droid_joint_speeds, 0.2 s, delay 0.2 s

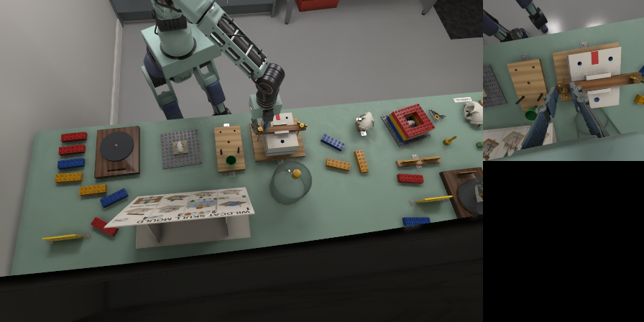R joints 19 35 41 101 -27 55 51, 510 105 135, -1 0 -100, 30 95 0, 30. Torso joints 358. Base. Camera 879 -228 1028, -30 21 -93, 51 86 3

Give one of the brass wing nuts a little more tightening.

[0.00, 0.00, 0.00, 0.00, 0.00, 0.00, 0.00, 0.89, 0.000, 0.000, 0.000, 0.00]
